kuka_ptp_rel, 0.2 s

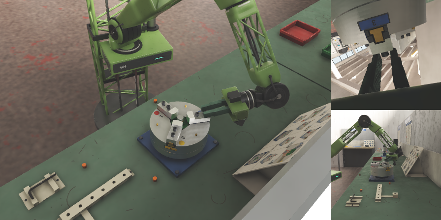R joints -17 44 95 -61 100 -35, 821 10 146, -21 -96 -17, 98 -21 0, 19. Torso joints 567. Base. Camera 1369 -388 838, -63 30 -72, 41 91 2

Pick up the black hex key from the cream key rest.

GRIP(26.9)
